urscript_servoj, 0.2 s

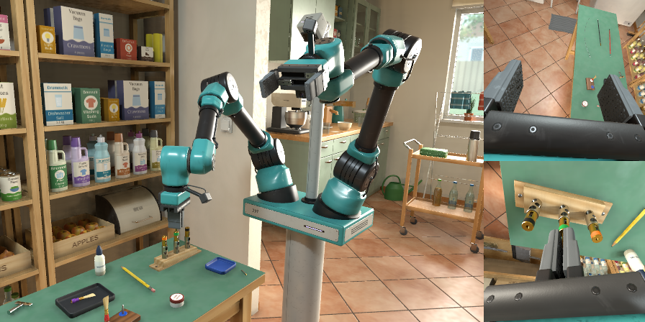R joints -22 53 84 -24 53 101, 695 -32 112, 1 0 -100, 89 45 1, 4. L joints 1 12 102 -107 11 -89, 714 348 512, 92 7 -39, 8 -100 1, 94. Camera 1364 789 518, -74 -64 -20, -65 76 3
servoj([-0.3782, 0.9217, 1.4731, -0.4142, 0.9181, 1.7618]) # right
rq_move(245) # right
servoj([0.0166, 0.2135, 1.7761, -1.8713, 0.1970, -1.5522]) # left
rq_move(0) # left

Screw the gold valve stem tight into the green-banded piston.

servoj([-0.3804, 0.9220, 1.4736, -0.4115, 0.9240, 2.2032]) # right
rq_move(255) # right
